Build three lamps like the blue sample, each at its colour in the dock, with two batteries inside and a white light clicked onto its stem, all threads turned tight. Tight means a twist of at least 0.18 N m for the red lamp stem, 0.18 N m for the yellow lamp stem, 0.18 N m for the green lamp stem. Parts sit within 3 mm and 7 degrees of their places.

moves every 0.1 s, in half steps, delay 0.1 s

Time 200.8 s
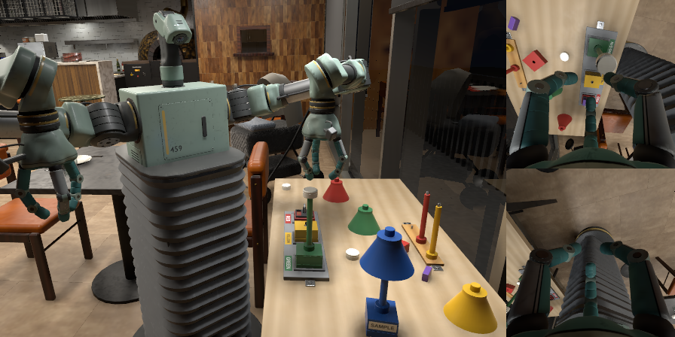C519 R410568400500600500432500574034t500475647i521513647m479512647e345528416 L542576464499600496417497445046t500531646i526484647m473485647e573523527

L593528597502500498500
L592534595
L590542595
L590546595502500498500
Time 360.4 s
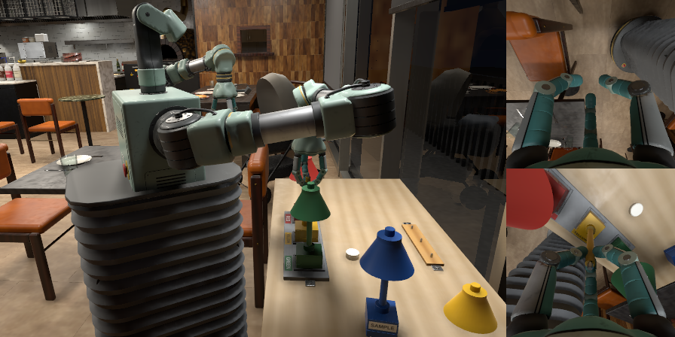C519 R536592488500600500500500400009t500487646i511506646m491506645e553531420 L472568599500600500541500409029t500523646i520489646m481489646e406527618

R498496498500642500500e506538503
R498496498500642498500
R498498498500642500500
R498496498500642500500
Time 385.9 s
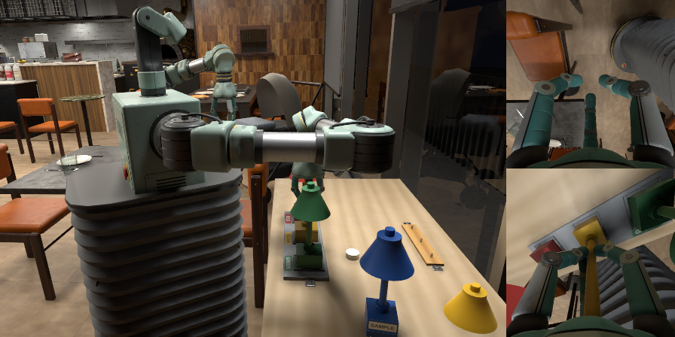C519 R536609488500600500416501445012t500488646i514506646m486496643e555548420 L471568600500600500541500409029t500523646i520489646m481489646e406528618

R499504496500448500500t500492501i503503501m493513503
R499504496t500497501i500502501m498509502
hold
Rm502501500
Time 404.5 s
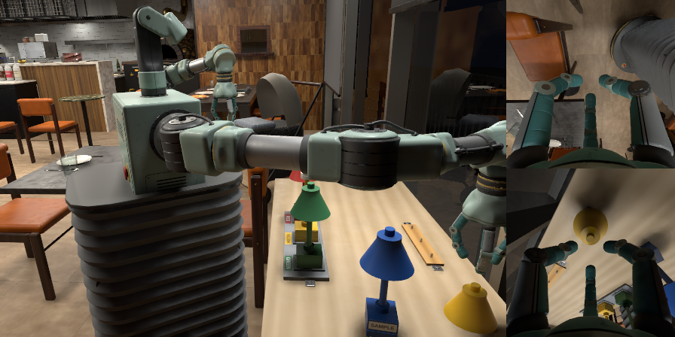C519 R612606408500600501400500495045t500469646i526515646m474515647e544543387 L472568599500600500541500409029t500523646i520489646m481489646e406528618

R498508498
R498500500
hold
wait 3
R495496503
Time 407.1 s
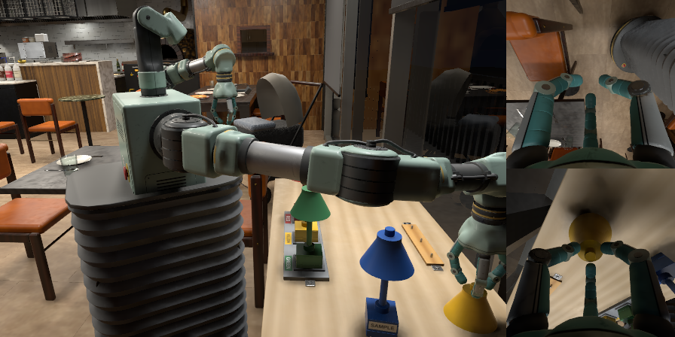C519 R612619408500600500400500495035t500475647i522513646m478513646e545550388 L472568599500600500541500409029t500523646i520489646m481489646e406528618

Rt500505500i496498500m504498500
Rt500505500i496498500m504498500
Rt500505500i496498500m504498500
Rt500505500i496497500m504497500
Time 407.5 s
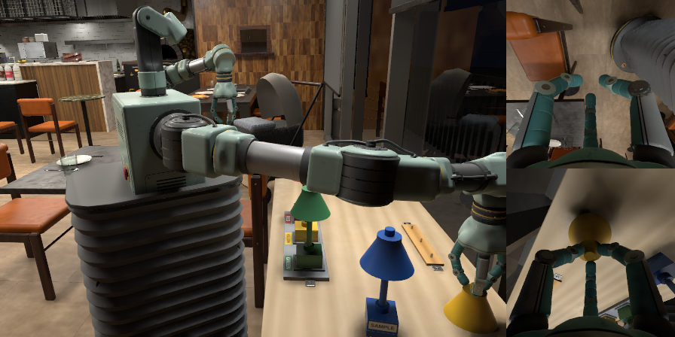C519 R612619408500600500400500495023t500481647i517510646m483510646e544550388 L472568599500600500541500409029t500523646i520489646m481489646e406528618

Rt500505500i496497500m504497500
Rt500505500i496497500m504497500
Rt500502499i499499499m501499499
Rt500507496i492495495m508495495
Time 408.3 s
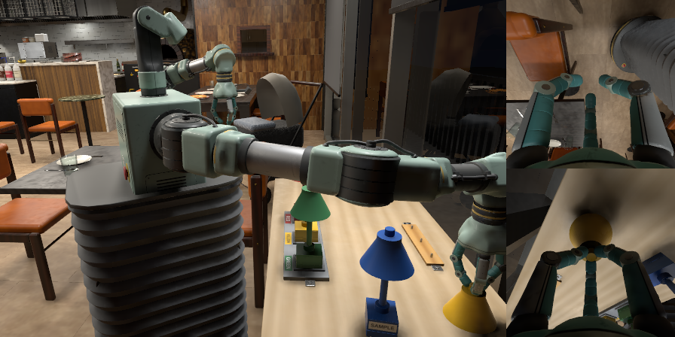C519 R612619408500600500400500495012t500487646i512507646m487508646e544550388 L472568599500600500541500409029t500523646i520489646m481489646e406528618

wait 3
R493468505
R488440512
R470414529
R450404547
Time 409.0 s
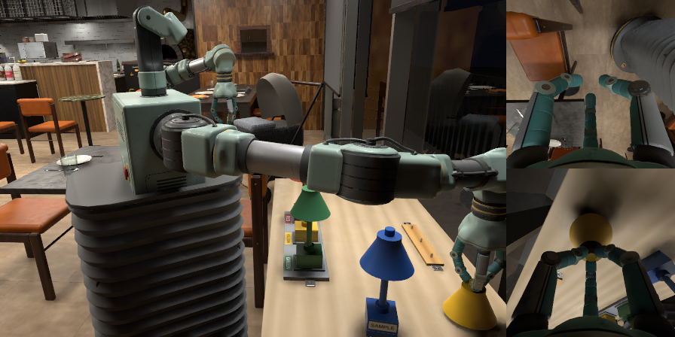C519 R611616408500600500400500495012t500487646i512507646m487508646e544549387 L472568599500600500541500409029t500523646i520489646m481489646e406528618

R432404566
R422408577
R417414582
R417418582502500502500
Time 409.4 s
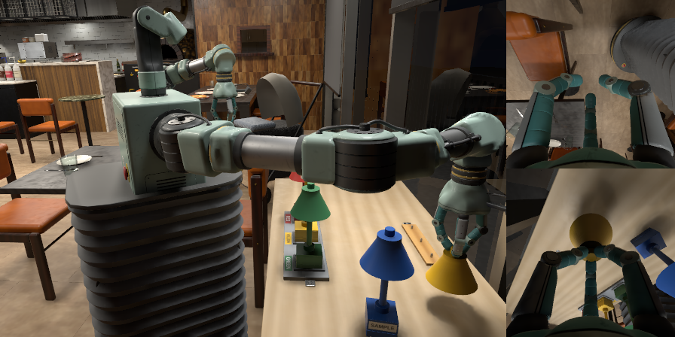C519 R602601418501600500400501495012t500487646i512507646m487508646e541541382 L472568599500600500541500409029t500523646i520489646m481489646e406528618

R415422583
R414424585
R412426587
R412426589
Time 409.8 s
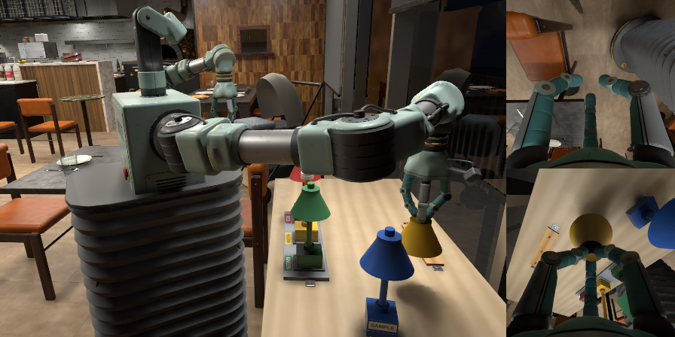C519 R589588432500600500400500495012t500487646i512507646m487508646e540536381 L472568599500600500541500409029t500523646i520489646m481489646e406528618

R412428589
R412430589
R412432589
R410436588
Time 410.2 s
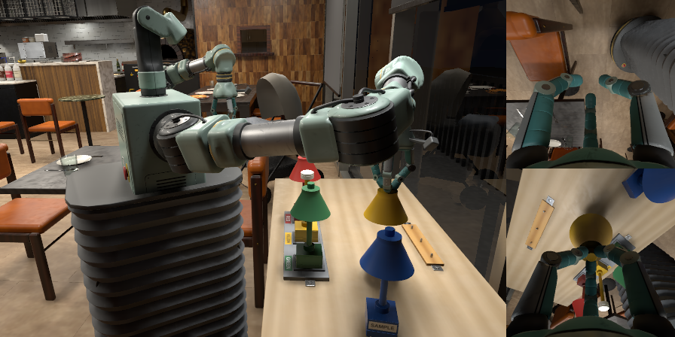C519 R577578445500600500400500495012t500487646i512507646m487508646e542531386 L472568599500600500541500409029t500523646i520489646m481489646e406528618

R410438588
R409440590502500500500
R409442590
R407444592
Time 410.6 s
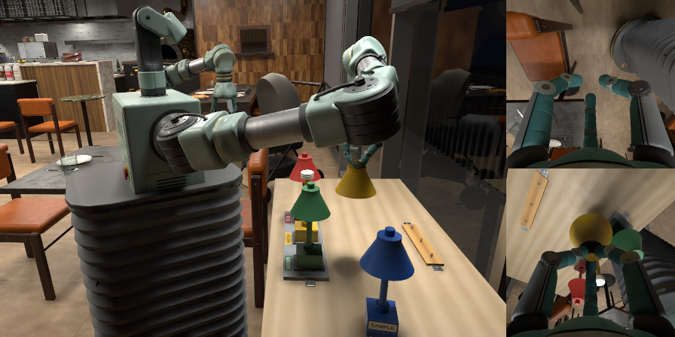C519 R560566462500600500400500495012t500487646i512507646m487508646e545525395 L472568599500600500541500409029t500523646i520489646m481489646e407528618

R407450592
R410458588
R419472580502500502500
R432486566
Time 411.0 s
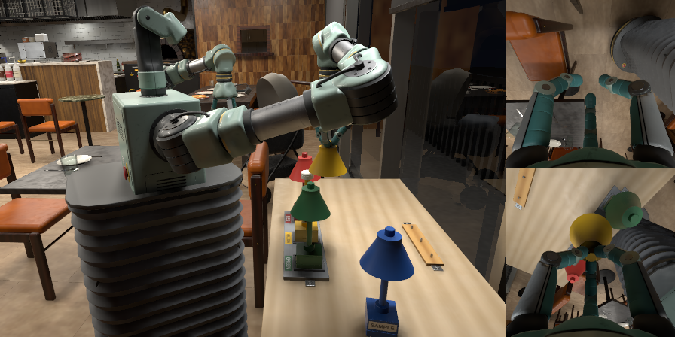C519 R546558478500600501400500495012t500487646i512507646m487508646e548519410 L472568599500600500541500409029t500523646i520489646m481489646e406528618

R450508545
R468524526
R486524510
R494516501
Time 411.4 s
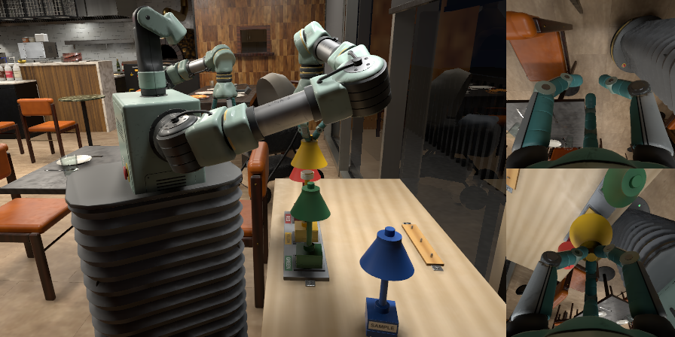C519 R536558488500600501400500495012t500487646i512507646m487508646e550519421 L471568600500600500541500409029t500523646i520489646m481489646e406528618

hold
hold
hold
hold
hold
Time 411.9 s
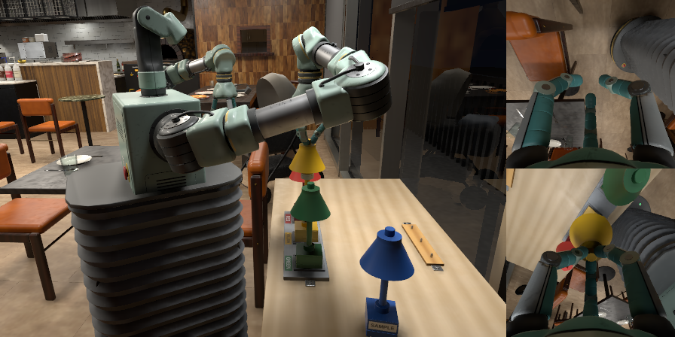C519 R536560488499600501400500495012t500487646i512507646m487508646e551521422 L471568599500600500541500409029t500523646i520489646m481489646e406528618

R501498496
R501498494
hold
hold
hold
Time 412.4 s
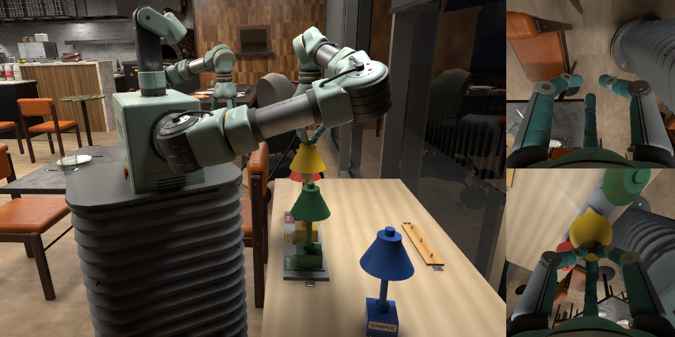C519 R536560488499600501400499495012t500487646i512507646m487508646e551521421 L472568599500600500541500409029t500523646i520489646m481489646e406528618

R497532495
R495564495
R495586495
R496580497500500498500
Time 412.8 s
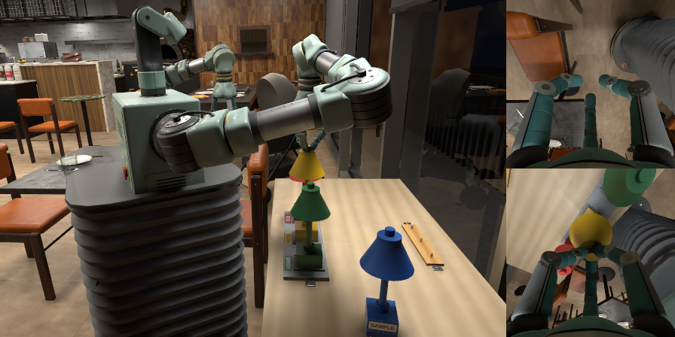C519 R536567488499600501400499495012t500487646i512507646m487508646e552524421 L471568600500600500541500409029t500523646i520489646m481489646e406528618

R498564498
R498546498t500514493i480490488m520488487
R498528498
R498518498
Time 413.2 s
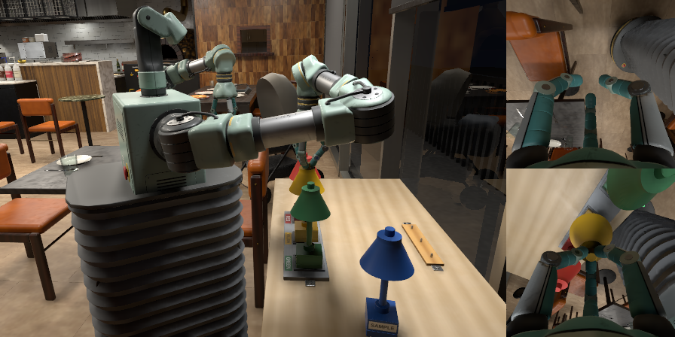C519 R536578488500600501400500495012t500487646i512507646m487508646e554532421 L472568599500600500541500409029t500523646i520489646m481489646e406528618

hold
hold
hold
hold
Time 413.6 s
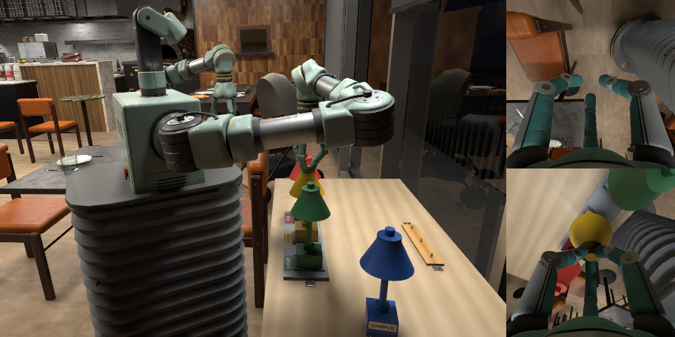C519 R536579488500600501400500495012t500487646i512507646m487508646e554534421 L472568599500600500541500409029t500523646i520489646m481489646e406528618

Rt500507497i490495495m511494495
Rt500501500i499500500m501500500
Rt500499500i501501500m499501500
Rt500497500i502501500m498501500
Rt500496499i503502499m497501499
Rt500492500i506503500m494503500
hold
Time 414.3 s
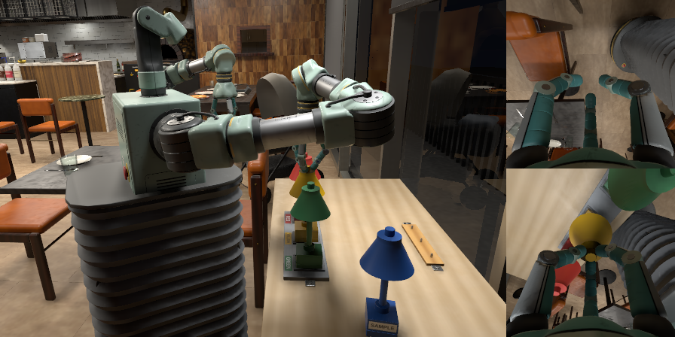C519 R536579488500600501400500495019t500483646i515509646m484509646e554534421 L472568599500600500541500409029t500523646i520489646m481489646e406528618

Rm497502500
hold
hold
R498488498
R498472498
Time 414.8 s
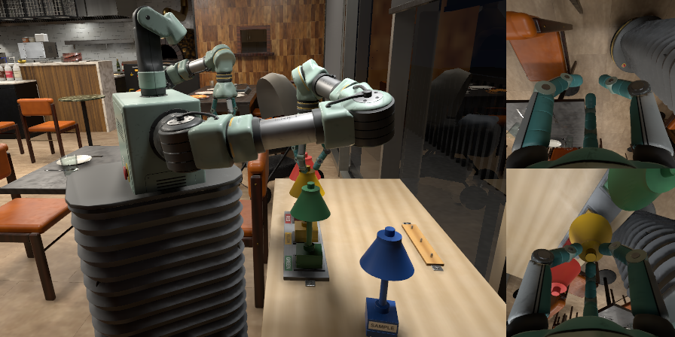C519 R536579488500600501400500495030t500477647i520511646m481511646e554534421 L472568599500600500541500409029t500523646i520489646m481489646e406528618

R500446492
R501424482
R507406465
R513398443
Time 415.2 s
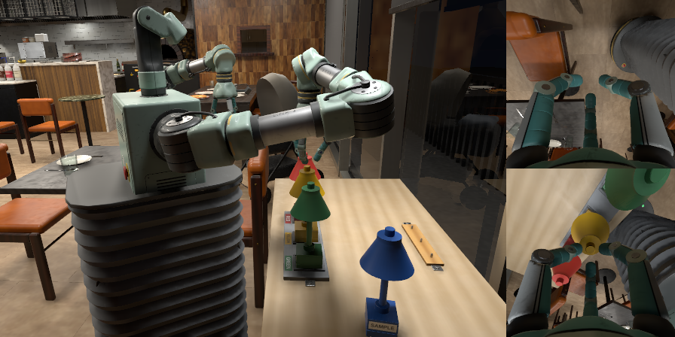C519 R536571486500600501400500495030t500477647i520511646m481511646e553529420 L472568600500600500541500409029t500523646i520489646m481489646e406528618

R521398425
R523404411498500500500
R527414401
R526426397
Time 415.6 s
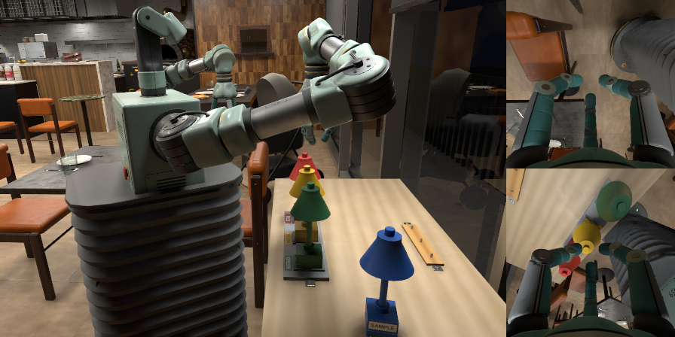C519 R539556476500600501400500495030t500477647i520511646m481511646e548518409 L471568599500600500541500409029t500523646i520489646m481489646e406528618

R525446401
R524468409
R520494427
R514518450
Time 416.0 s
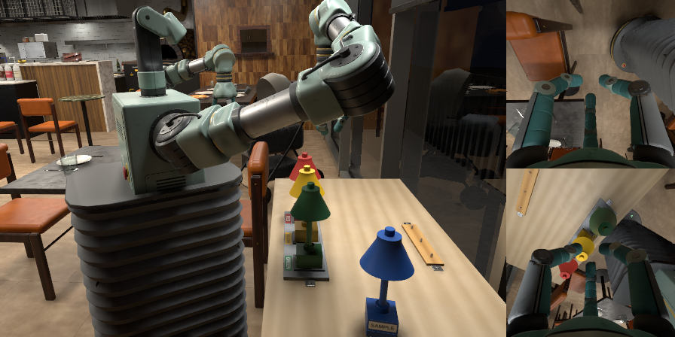C519 R544546459500600501400500495030t500477647i520511646m481511646e540513394 L471568599500600500541500409029t500523646i520489646m481489646e406528618

R506526471
R503520486
hold
hold
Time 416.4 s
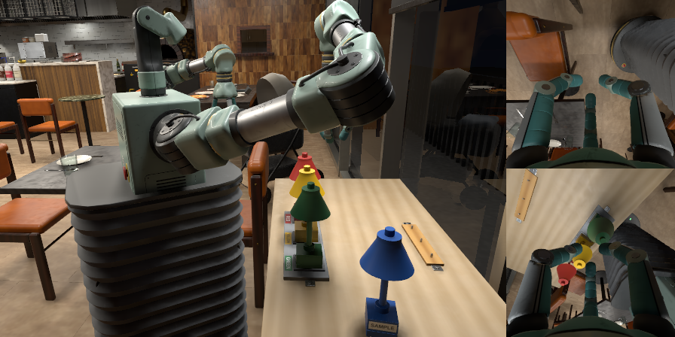C519 R545550454500600500400500495030t500477647i520511646m481511646e538516388 L472568599500600500541500409029t500523646i520489646m481489646e407528618

hold
hold
hold
hold
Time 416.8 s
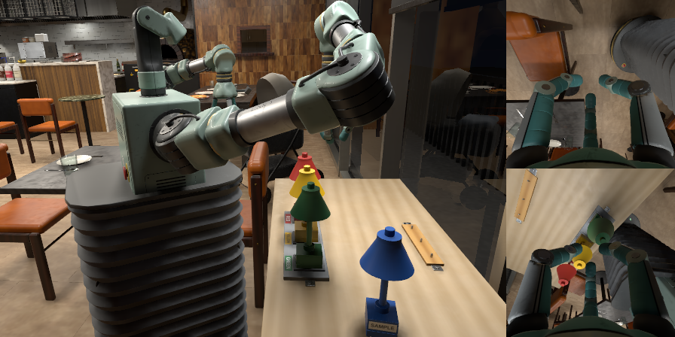C519 R545550454500600500400500495030t500477647i520511646m481511646e538516388 L472568599500600500541500409029t500523646i520489646m481489646e407528618

hold
hold
hold
hold
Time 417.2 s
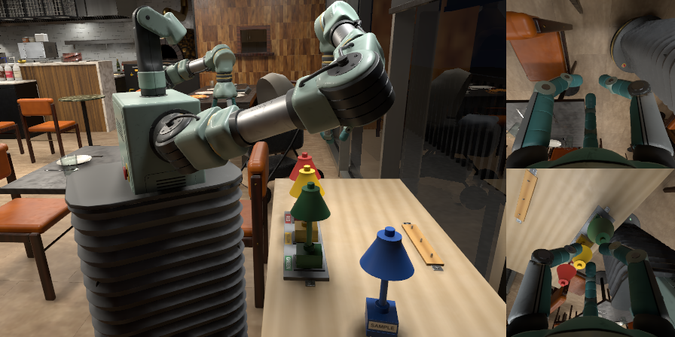C519 R545550454500600500400500495030t500477647i520511646m481511646e538516388 L472568599500600500541500409029t500523646i520489646m481489646e407528618

done
